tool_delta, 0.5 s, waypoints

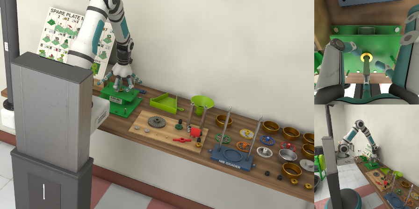R -53 1045 1772, 0 100 1, 26 1 -97, 47, tips 0 -31 133, 112 -36 129, 18 25 133, -18 25 132, -110 -36 132. Base. Camera 1119, 7 53 84, 99 -13 0

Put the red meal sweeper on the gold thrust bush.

R521536430500500500499t500500500i500500500m500500500r500500500l497499497 B500501500
